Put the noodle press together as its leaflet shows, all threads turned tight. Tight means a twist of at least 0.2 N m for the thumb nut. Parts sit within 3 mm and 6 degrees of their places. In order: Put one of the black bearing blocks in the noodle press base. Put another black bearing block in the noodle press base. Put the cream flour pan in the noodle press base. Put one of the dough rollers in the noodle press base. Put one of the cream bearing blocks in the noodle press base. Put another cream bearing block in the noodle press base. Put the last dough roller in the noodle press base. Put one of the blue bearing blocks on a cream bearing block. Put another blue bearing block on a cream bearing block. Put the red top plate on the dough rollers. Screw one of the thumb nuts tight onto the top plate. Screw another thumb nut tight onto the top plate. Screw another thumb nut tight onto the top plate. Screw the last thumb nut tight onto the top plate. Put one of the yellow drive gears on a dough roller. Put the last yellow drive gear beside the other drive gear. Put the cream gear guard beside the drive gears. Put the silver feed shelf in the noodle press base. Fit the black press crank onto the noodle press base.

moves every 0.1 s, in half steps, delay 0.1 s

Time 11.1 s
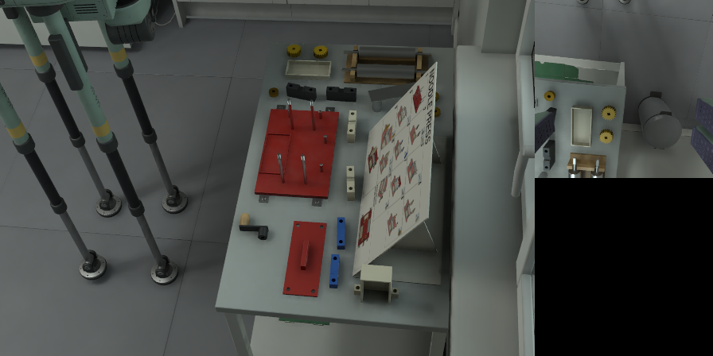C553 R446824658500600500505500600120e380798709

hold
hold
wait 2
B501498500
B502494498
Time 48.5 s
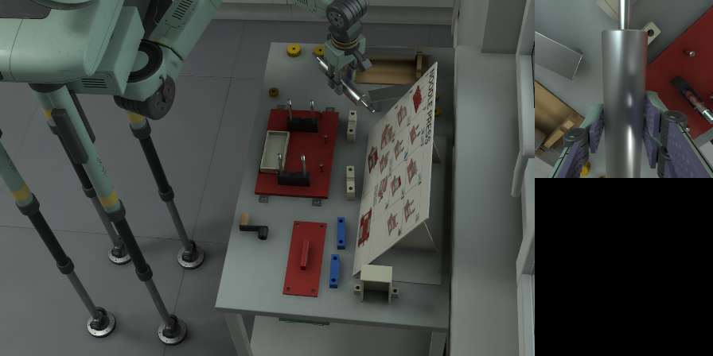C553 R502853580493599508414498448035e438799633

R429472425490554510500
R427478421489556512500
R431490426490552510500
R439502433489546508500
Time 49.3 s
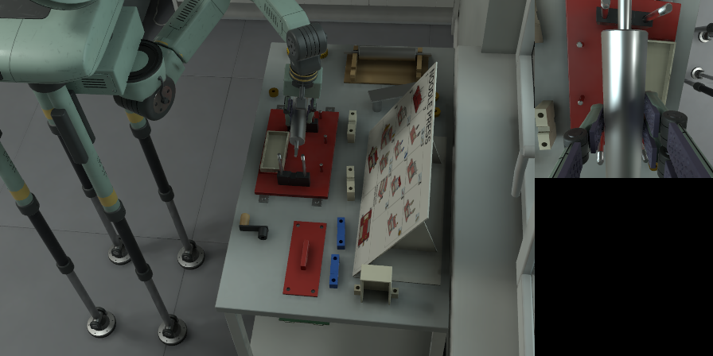C553 R478854555486599503401486510035e443805631

R491576491
R496554495
R497526496500502500500
hold
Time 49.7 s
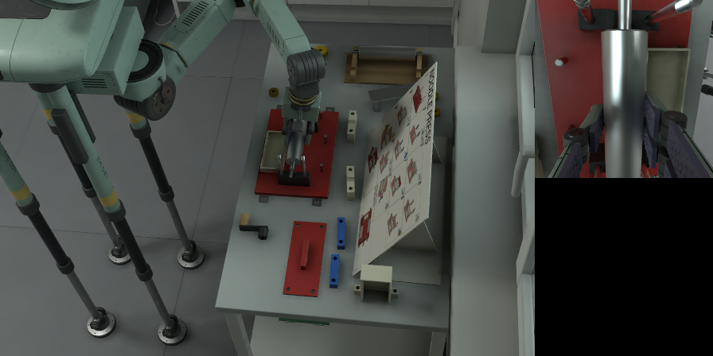C553 R476870552485599503402485514035e445813632

R500496500
hold
hold
hold
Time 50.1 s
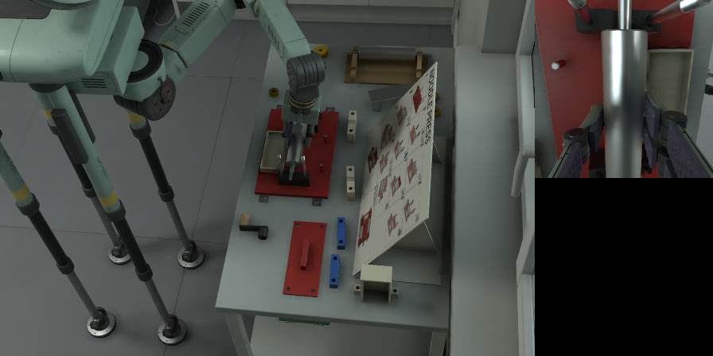C553 R476871552485599503402485515035e446814632

R499502502500498500500
R499506502
R500508500
R500508500
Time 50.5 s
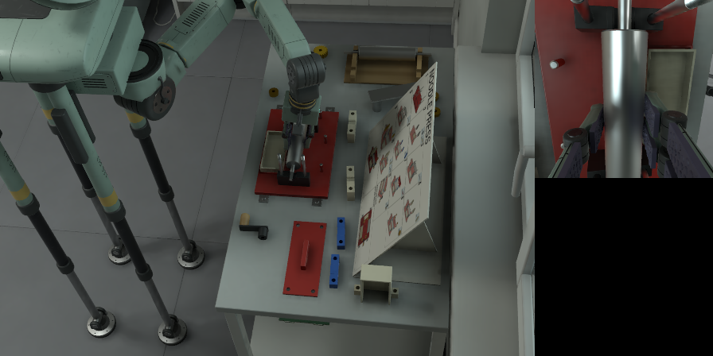C553 R476872552485599502402485514035e445814632

R500510500
R502514501
R502518501
R500516500
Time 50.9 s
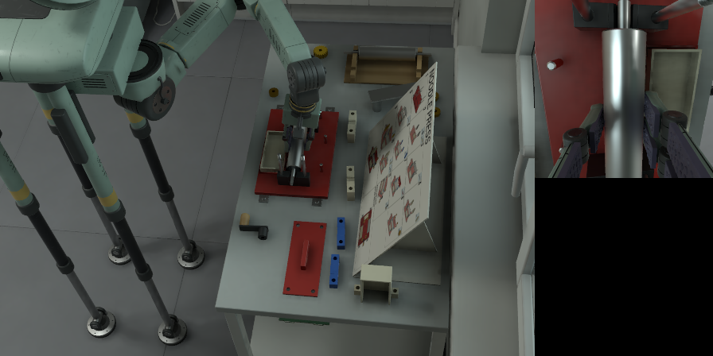C553 R476874552485599504402485514035e446815631

R500516500
hold
hold
R500502500
R500492500497500501500
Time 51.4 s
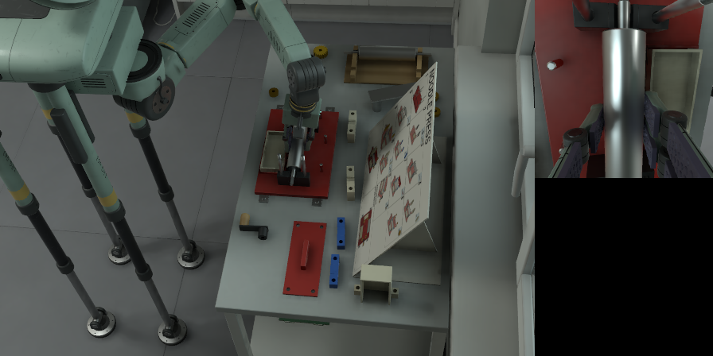C553 R476874552485599503402485514035e446815632

R500486500493500501500
R500482500490500501500
R501484498490500501500
R499488497490500501500
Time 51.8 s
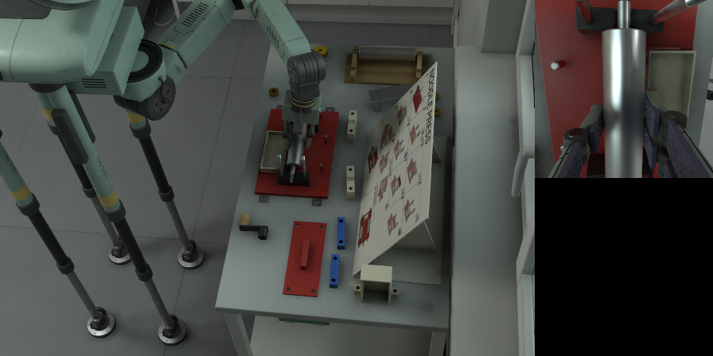C553 R476872552484599497402485515035e444816634

hold
R500496500497500501500
hold
hold
